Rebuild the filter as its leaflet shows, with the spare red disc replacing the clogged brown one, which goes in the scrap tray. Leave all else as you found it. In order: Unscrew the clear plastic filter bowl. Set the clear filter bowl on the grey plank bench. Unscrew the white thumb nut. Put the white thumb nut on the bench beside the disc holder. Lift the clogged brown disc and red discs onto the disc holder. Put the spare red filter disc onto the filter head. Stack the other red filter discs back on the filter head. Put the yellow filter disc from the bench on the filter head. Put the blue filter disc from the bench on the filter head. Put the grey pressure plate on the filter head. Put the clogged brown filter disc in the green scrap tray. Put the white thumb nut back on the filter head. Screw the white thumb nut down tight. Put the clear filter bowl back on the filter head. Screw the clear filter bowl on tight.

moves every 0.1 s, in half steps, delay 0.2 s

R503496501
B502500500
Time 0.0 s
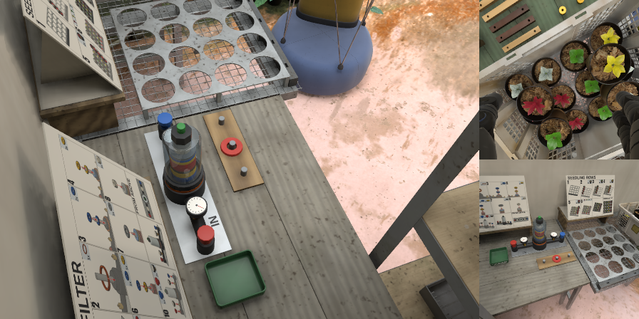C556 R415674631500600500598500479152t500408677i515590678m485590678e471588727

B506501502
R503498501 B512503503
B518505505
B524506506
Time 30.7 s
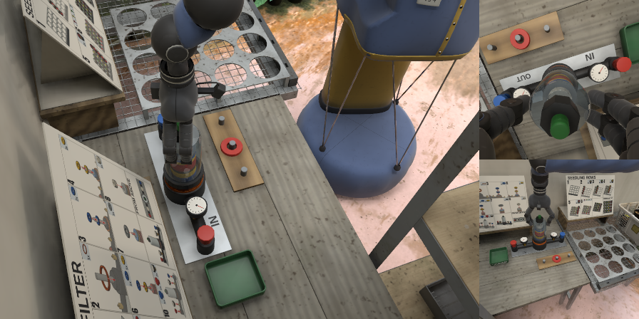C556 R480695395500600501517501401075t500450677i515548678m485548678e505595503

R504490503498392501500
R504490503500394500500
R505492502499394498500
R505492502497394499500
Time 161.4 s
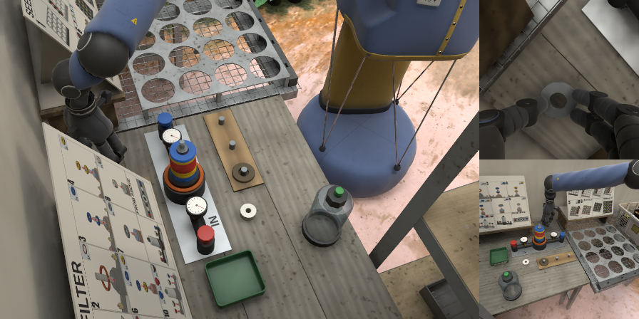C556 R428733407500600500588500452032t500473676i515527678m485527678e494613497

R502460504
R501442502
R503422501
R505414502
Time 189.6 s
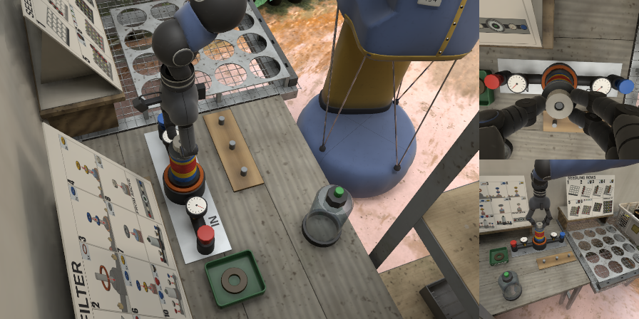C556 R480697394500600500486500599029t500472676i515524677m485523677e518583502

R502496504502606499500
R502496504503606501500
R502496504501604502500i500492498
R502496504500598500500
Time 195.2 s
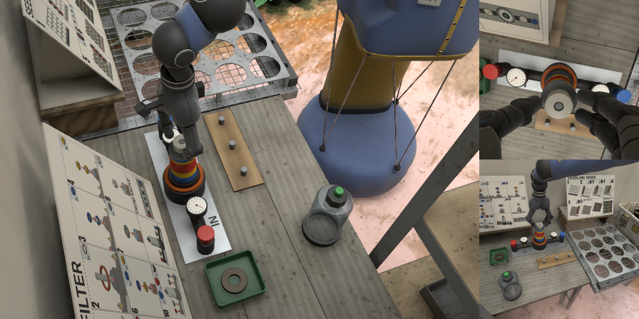C556 R480698394500600500443500582046t500465677i515534678m485534678e527577499

hold
R503496501500504500500t500505500i500495500m500495500e484514495
R503496501500506500500t500512500i500488500m500488500e479518498
R501496502500506500500t500512500i500488500e479518498
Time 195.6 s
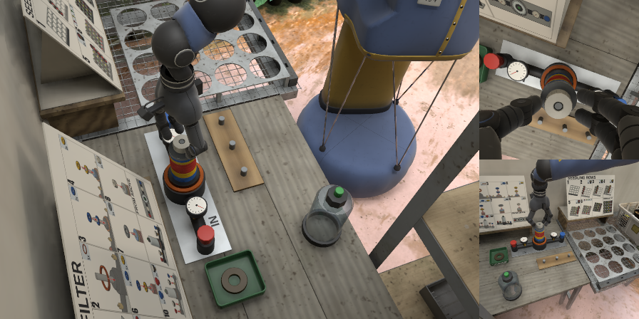C556 R480698395500600500441500581046t500465677i515534678m485534678e527577499

R501496502500512500500t500502499i500498499m500499499e479518498
R502498504500548500500t500505498i500499499m500500499
R502498504500586500500t500511495i500495497m500495497
R502498504500604500500t500514495i500492497m500492498
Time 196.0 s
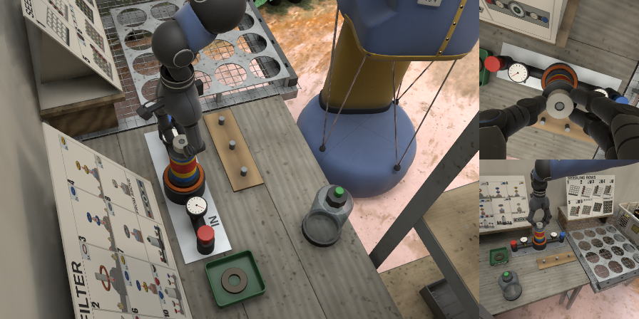C556 R480697394500600500449500586031t500471677i515525678m485526678e522580500

R502496504501608502500
R502496504503608501500t500514496i500491498m500492499
R502496504502608499500
R502496504500608500500m500493498
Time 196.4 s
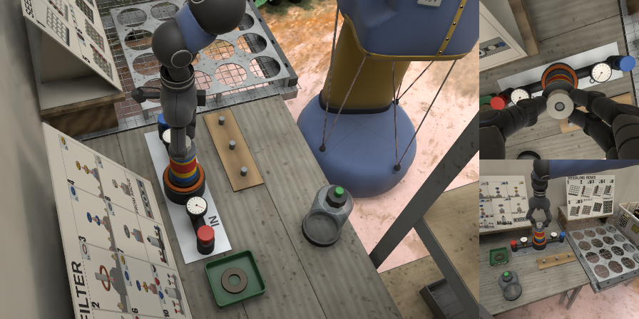C556 R480698394500600500521500598028t500473676i515524677m485523677e513586502

R502496504501606502500
R502496504503598501500
R504496503502590499500e481526489
R502496504500590500500
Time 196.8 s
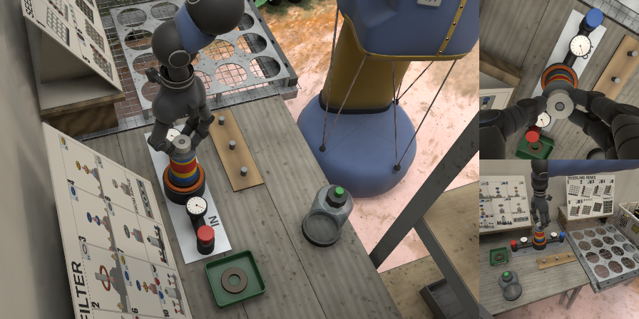C556 R480698394500600500584500554028t500473676i515523677m485523677e506593503

R505496504500596500500
R505496504500602500500
R504496503500602500500
R504496503502602499500
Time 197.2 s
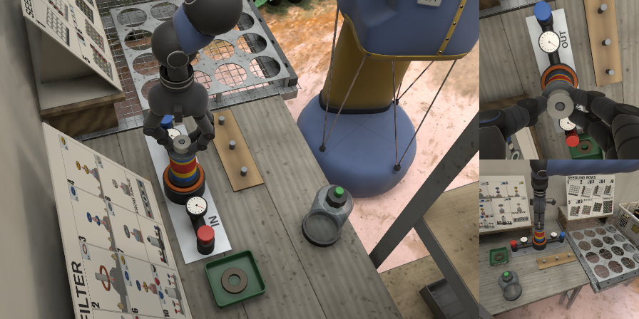C556 R479698394500600500599500488027t500473676i515523677m485524677e501598504

R504496503502602499500
R504496503501602502500
R504496503501602502500
R503496501500602500500
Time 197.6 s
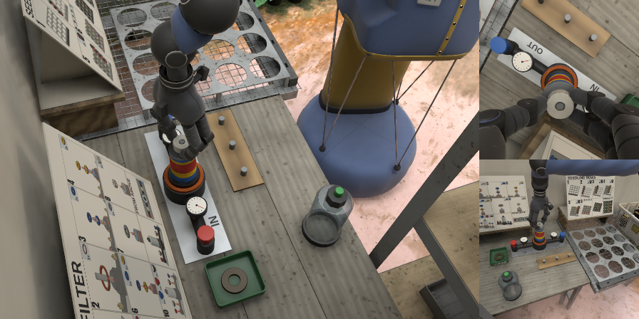C556 R479698395500600500564500423027t500474676i515524677m485524677e497604504

R503496501500598500500e494518488
R503496501500592500500
R503496501500592500500e496512488
R503496501500596500500e499508489
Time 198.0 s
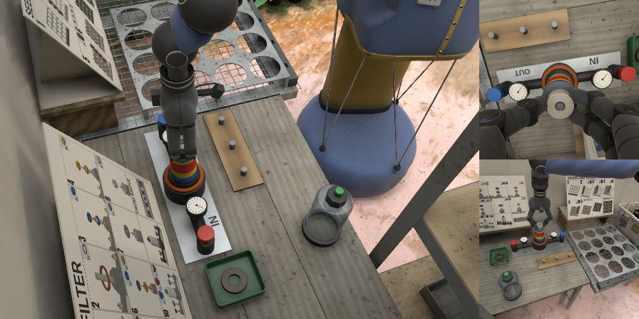C556 R480698395500600500497500400027t500474676i515524677m485524677e494607504

R503496501500598500500e502504490
R500496500500598500500e500506491
R500496500500582500500
R501496502500546500500
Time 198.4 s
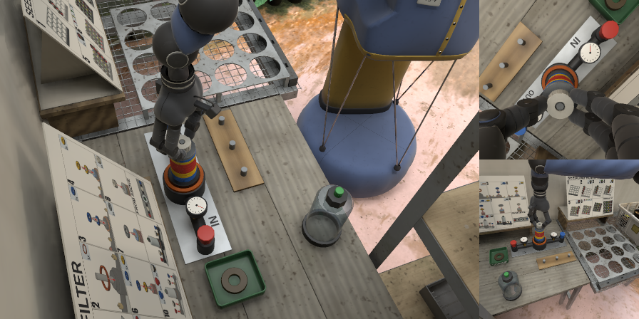C556 R480698395500600500433500426027t500474676i515524677m485524677e494608504

Re503502492
hold
hold
R500496500500496500500t500508497i500495498m500495498e505496493
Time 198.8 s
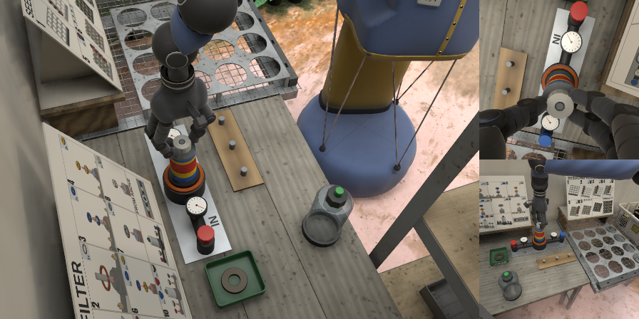C556 R480698395500600500414500449027t500473676i515524677m485524677e494608504

R500496500500494500500t500501500i500499500m500499500e512488492
R501496502500486500500t500499500i500501500m500501500e515482494
R501496502498474501500t500498500i500503500m500503500e508494494
R501496502498444501500t500497500i500504500m500504500
